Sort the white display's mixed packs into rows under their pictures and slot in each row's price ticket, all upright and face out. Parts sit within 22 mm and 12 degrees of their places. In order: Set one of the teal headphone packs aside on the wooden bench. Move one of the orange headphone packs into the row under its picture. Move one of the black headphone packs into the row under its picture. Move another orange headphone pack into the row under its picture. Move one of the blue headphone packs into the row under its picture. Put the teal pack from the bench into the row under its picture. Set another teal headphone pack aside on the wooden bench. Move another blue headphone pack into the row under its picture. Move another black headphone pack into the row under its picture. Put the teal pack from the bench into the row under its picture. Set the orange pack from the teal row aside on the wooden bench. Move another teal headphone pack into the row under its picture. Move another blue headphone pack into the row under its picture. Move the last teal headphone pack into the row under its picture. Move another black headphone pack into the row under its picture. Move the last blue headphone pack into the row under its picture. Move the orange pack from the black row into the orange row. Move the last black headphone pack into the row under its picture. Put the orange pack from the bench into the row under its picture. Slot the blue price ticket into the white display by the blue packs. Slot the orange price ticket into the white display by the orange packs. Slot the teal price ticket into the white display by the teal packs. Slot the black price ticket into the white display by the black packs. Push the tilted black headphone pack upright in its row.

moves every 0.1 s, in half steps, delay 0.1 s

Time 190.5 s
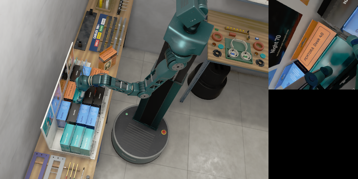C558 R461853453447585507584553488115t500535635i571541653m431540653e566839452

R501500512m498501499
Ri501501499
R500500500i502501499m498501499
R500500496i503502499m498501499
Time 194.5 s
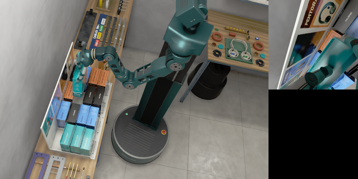C558 R462809462445583490583552477111t500535635i567539652m431540652e543827461

R500476500
hold
R502498500
hold
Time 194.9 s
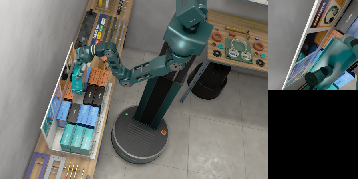C558 R462803462445583490583552477111t500535635i567539652m431540652e538823461

R500500496
R494500480502500500500
R489500461506500499500
R480500429512502497500
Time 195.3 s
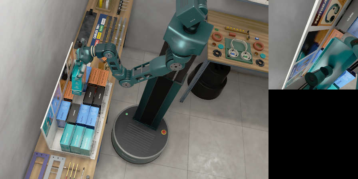C558 R461803460445583491583552478111t500535635i567539652m431540652e538823460

R472504404518502496500
R468506388520502496500
R468506386520502498500
R467502388514502499500
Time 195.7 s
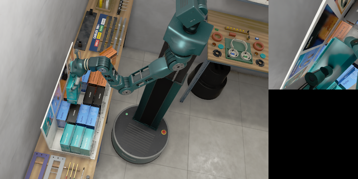C558 R455804440447585502584552483111t500535635i567539652m431540653e536820446

R465502391
R463498393
R461498393500502500500
R461498391
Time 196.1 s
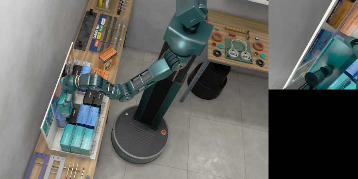C558 R447805417448585507584552485111t500535635i567539652m431540653e534814431

R461498389
R463498393
R466500403498502502500
R476512432
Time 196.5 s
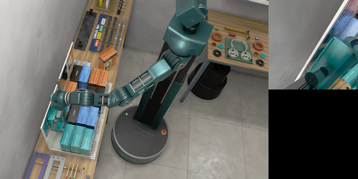C558 R439805394448585508584552484111t500535635i567539652m431540653e531803418

R487520461
R495516486
R498504498
hold
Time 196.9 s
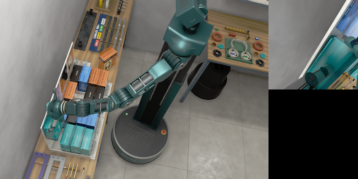C558 R436808386447585508583553483111t500535635i567539652m431540653e531797412

hold
hold
hold
R500516500502498500500
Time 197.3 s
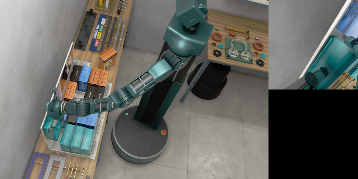C558 R436808387447585508583553483111t500535635i567539652m431540653e531797413

R500538498504496498500
R500558498
R500570498502500500500
R500588500
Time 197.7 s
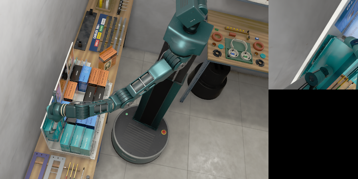C558 R436817386448585508584553486111t500535635i567539652m431540653e532800413

R500600500
R502608500
R502610500
R502600500
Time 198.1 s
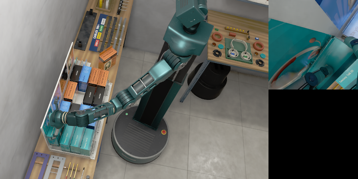C558 R436839386448585509584553486111t500535635i567539652m431540653e535806415

R502584500
R500560500
R500538500
R500518500
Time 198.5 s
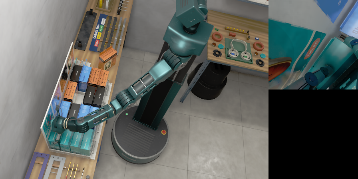C558 R436855386448585509584553486111t500535635i567539652m431540652e535806415

R502506500
hold
hold
Ri501500501m499501500
Ri499499502m499500501
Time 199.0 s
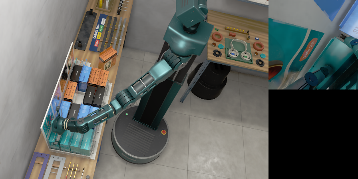C558 R436857386448585509584553486111t500535635i567539652m431540652e535805415

Ri498499502m500500501
Ri498499502
Ri500500501
Ri501501500
hold
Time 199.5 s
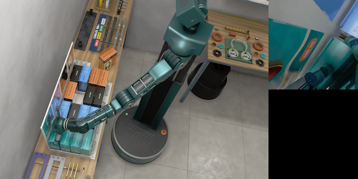C558 R436857386448585509584553486114t500535635i569540653m429541653e535805415

hold
hold
R500482500i501501499m500500499
R500462500i502501498
R500434502i503502497
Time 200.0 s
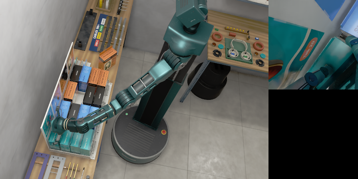C558 R436856386448585509584553486115t500535635i570540653m429541653e535805415

R505422512i502501499
R521434538i501500500m499500500
R542460569i499500501
R554482588i499499501
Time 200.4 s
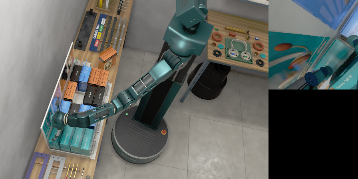C558 R438842389448585509584553486117t500535635i573542651m429541652e537810418

R554492592
R552500588
R547504580
R540510565
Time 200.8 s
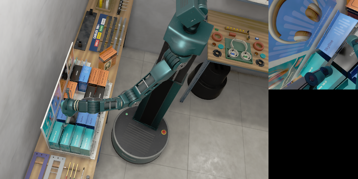C558 R448839406448585508584553486117t500535635i572541652m429541652e547825430

R530518550
R516536529
R507550513500498500500
R502554504
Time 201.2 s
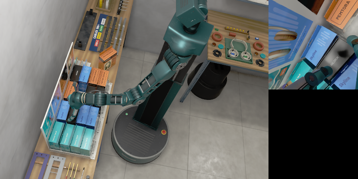C558 R455842418448585509584553486116t500535635i571541652m429541652e554832437

R500550500
R500544500
R500534500
R500520500m500500501
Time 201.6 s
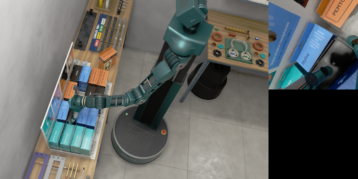C558 R456854419448585508584553487116t500535635i571541652m429541652e558834438

R500508500m502499502
hold
hold
Ri497499500m500500499
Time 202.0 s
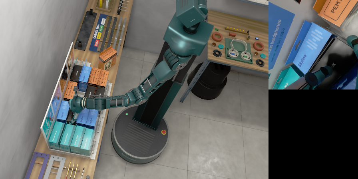C558 R456857419448585508584553487116t500535635i571541652m429541653e558834439

Rm497502497
hold
Ri496498501
Ri495497501m502499500
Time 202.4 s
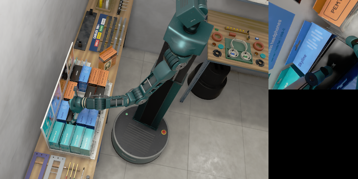C558 R456857419448585508584553487116t500535635i570540652m428542651e558834439

Ri495497501m504498501
Ri495497501m506496502
Ri494497501m509495503
Rm509495503
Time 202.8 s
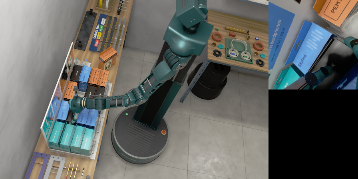C558 R456857419448585508584553487113t500535635i567539652m428541651e559834439

Ri494496502m509495503
Ri493496502m509495503
Rm509495503
R500496500i492495503
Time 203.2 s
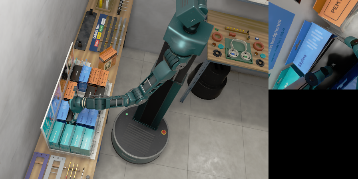C558 R456857419448585508584553487112t500535635i568539652m431540652e559834439

R500482500
R500464500
R500438500
R500414500
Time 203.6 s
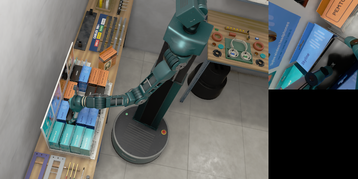C558 R456852419448585508584553487112t500535635i568539653m431540652e558834438

R500398500
R502394500
R502396500
R500402500
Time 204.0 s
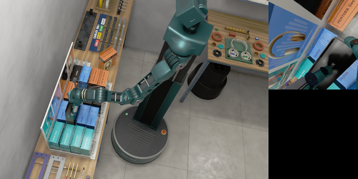C558 R456831419447585508584553487112t500535635i568539653m431540652e551830435

R500406500
R496408500
R480418496
R461438491
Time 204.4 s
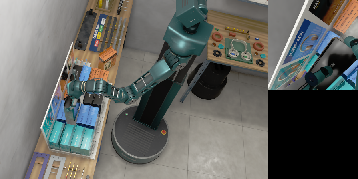C558 R455811419447585508584553487112t500535635i568539653m431540652e542822431

R455464488
R459486489
R475498494
hold
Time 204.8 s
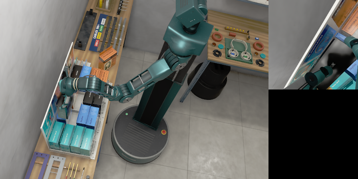C558 R446805417448585508584553487112t500535635i568539653m431540652e534813428

hold
hold
hold
hold
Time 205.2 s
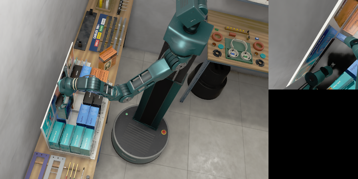C558 R446805417448585508584553487112t500535635i568539653m431540652e533812428

B492500500
B478500500
B461500499
B450500499
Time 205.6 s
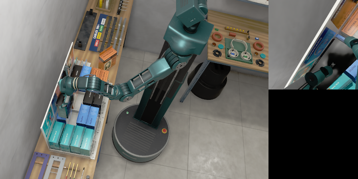C558 R447806420448585509584553487112t500535635i568539653m431540652e535812432

B443500499
B442500499
B446500499
B455500499
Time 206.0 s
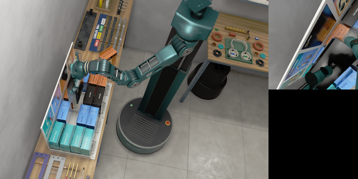C558 R458805445447585508584553486112t500535635i568539653m431540652e544812453

B469500499
B485500500
hold
hold
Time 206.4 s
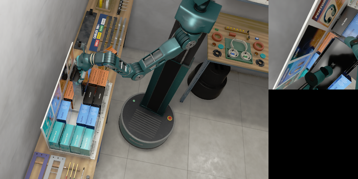C558 R463805456447585508584553486112t500535635i568539653m431540652e550812466

hold
hold
hold
R503502506
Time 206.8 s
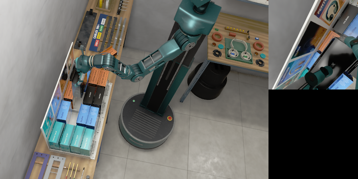C558 R462805453448585508584553486112t500535635i568539653m431540652e550812465

R500512500
R495518494
R495516492
hold
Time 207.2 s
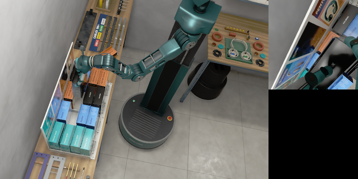C558 R462808454448585508584553486112t500535635i568539653m431540652e551813466

R502502502500498500500
R502498504
hold
R500500500
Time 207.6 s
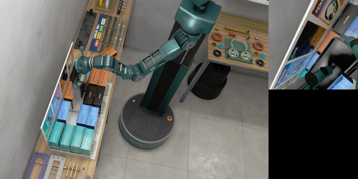C558 R462809454448585508584553487112t500535635i568539653m431540652e551814466

R500516500
R500538502
R502558502
R502570502
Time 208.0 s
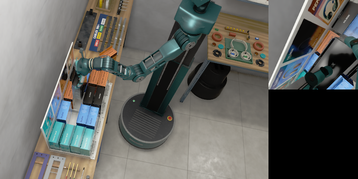C558 R462814454448585508584553487112t500535635i568539653m431540652e553816467

R504586500
R504598498
R504608498
R504610500
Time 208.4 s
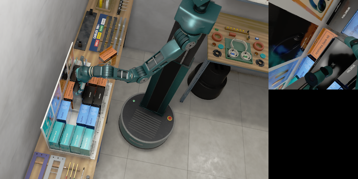C558 R462830454448585508584553487112t500535635i568539653m431540652e560823470

R504600500
R502582500
R502558500
R502538500
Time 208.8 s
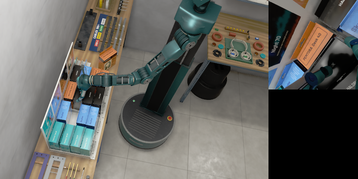C558 R462853454448585508584553487112t500535635i568539653m431540652e566828472

R500518500
R500504500
hold
hold
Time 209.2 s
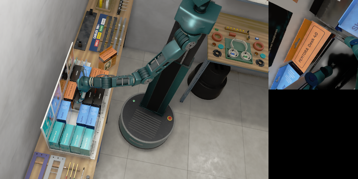C558 R463856454447585508584553487112t500535635i568539653m431540652e567829473

Ri501500501m499501500
Ri499499501m499500501
Ri498499502m500500501
Ri498499502
Ri498499502
Ri500500501
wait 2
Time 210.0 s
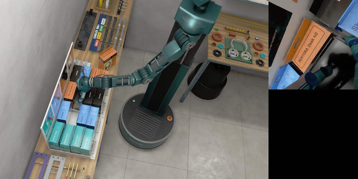C558 R463857454448585508584553487115t500535635i570540654m429541653e567829473

hold
R500484500
R500462500
R500432504
R501418514i503502498m500500499
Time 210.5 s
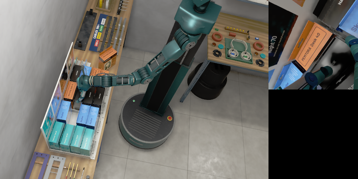C558 R463852454448585508584553487114t500535635i569540654m430540653e567829472

R504434548i503501498m499501499
R507462582i502501498
R511486603
R512494607
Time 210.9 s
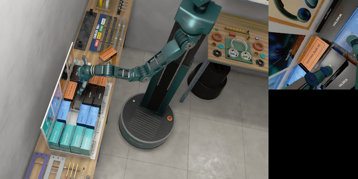C558 R464840465448585508584553487116t500535635i571541653m430541652e565829476

R511500605
R510506593
R506516566
R503524536
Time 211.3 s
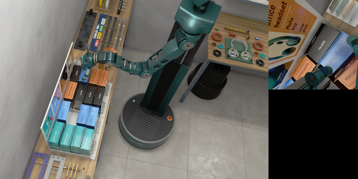C558 R466840486448585508584553487116t500535635i571541652m429541652e568832486

R501518514
R500508504
hold
hold
R500514500
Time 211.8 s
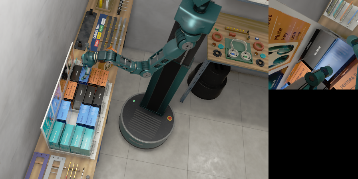C558 R466843489448585508584553487116t500535635i571541652m429541652e570833488

R500532498
R502546498500502500500
R502552500
R500546500
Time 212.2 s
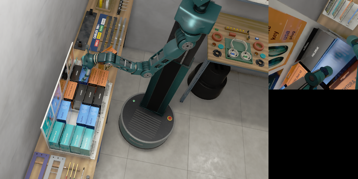C558 R466849489448585508584553487116t500535635i571541652m429541652e572834488

R500534500
R500518500
Rm500500501
Rm502499502
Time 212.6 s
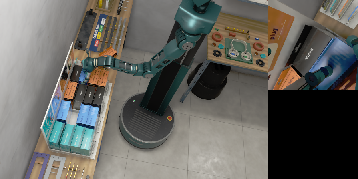C558 R466856489448585508584553486116t500535635i571541652m429541652e574835488

Rm503498502
Ri498499500m504498501
Rm499500499
Ri498499500m497502497
Ri498499500
Ri498499500m497502497
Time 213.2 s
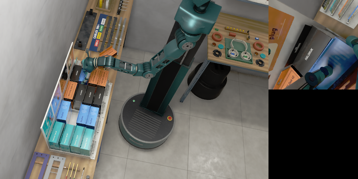C558 R466857489448585508584553486115t500535635i570540652m429541652e574835488

Ri497498500m500500499
Ri497498500m503498500
Ri496498501m508496502
Ri495497501m509495503
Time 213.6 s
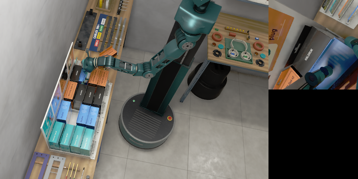C558 R466857489448585508584553486114t500535635i568539652m428541650e574835488

Ri494497502m509495503
Ri493496502
Ri491495503m508495503
hold
R500496500
R500486500
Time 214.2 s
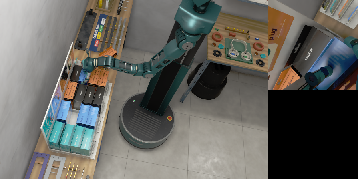C558 R466857489448585508584553486112t500535635i567539652m431540652e574835488

R500468500
R502444500
R502422500
R500406500
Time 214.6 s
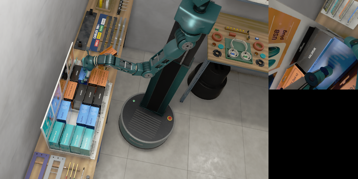C558 R466851489448585508584553486112t500535635i567539653m431540652e573835488

R500402502
R503404514492500501500
R504412524484500501500
R505414530482500502500
